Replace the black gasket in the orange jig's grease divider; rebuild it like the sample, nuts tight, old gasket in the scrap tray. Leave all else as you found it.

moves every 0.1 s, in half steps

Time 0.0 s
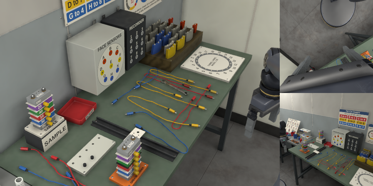C536 R588672433500600500420499439110e575577358

hold
B502498501
B506493504
B512486508
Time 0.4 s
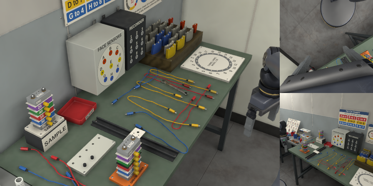C536 R588671434500600500421500439110e575577359

B518479513
B523473516
B528468519
B533463523
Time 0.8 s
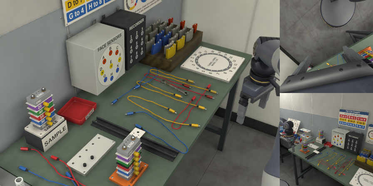C536 R586671449500600500424500435110e576577374

B537458526
B539455528
B543452530
B545450530
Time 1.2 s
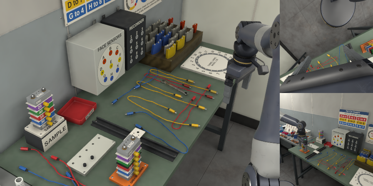C536 R578671479500600500430499428110e577577399

B545449531
R500500500 B545449531
B545450531
B544451531
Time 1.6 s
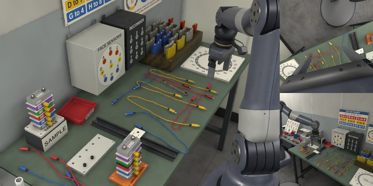C536 R568672508500600499438499422110e574577428

B542453529
B538457526
B535460524
B531465522
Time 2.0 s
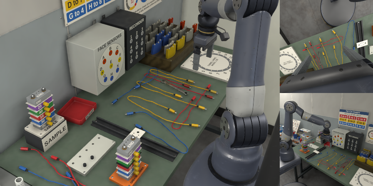C536 R558672531500600499444499417110e570577453

B526471518
B520477514
B514483510
B508490506
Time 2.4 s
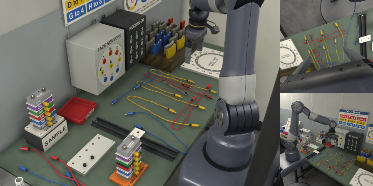C536 R552672542500600499447499415110e567577466

hold
hold
hold
hold
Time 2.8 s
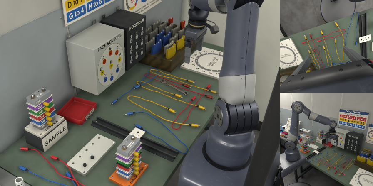C536 R552672542500600499447499415110e567577467

R498500498500500500460
R492502488500500500460
R484502475500500500460
R470504454500500500460
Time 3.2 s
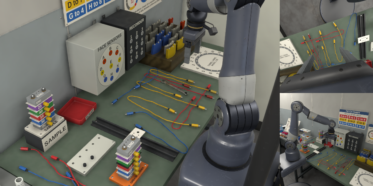C536 R549672538500600499447499415083e566576465

R456508433500500500460
R446510419500500500460
R443512412500500500460
R441512412500500502463
